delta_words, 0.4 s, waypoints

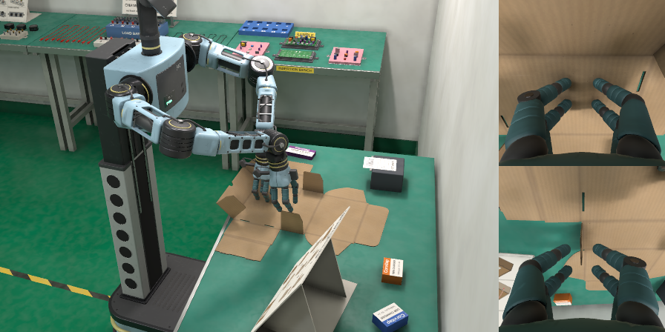R 95 1083 1514, 19 98 -8, 36 0 93, 30, tips 18 -23 131, 19 23 131, -19 23 131, -19 -23 131. L 27 1175 1704, 0 100 0, 36 0 93, 30, tips 19 23 131, 19 -23 131, -19 -23 131, -19 23 131. Base. Camera 1193, -1 53 85, 100 2 0

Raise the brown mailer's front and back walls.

R right 56 down 16 near 21 tipaway 1 tipleft 1 open 1t500500500i500500500m500500500r500500500 L right 1 down 9 away 1 tipaway 0 open 8t500502500i500495501m500497501r500502500
